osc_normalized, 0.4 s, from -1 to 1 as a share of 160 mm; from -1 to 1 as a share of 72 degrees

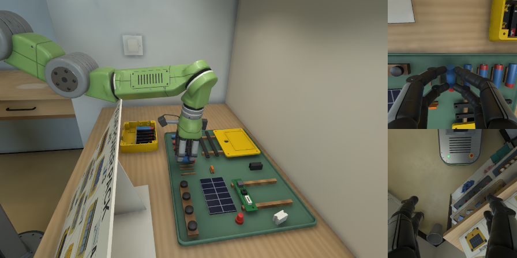R 378 -90 962, 0 0 -100, 0 100 0, 126, tips 18 -74 147, 18 74 147, -18 74 147, -18 -74 147. L 516 495 844, -15 0 -99, -67 74 10, 12, tips 18 10 147, 18 -18 147, -18 -13 145, -18 8 144. Base. Camera 815 51 1237, -45 75 -49, 84 54 5

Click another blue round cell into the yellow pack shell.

[0.000, 0.000, 0.000, 0.000, 0.000, 0.000, -1.00, 0.000, 0.000, 0.000, 0.000, 0.000, 0.000, 0.000, 0.000, 0.000, 0.000, 0.000, 0.000, -0.299, 0.009, 0.171, -0.064, -0.098, 0.014, 1.00, 0.001, 0.004, 0.001, 0.000, 0.000, 0.000, 0.000, -0.005, 0.004, 0.000, 0.004, 0.002, 0.000, 0.000, 0.000]
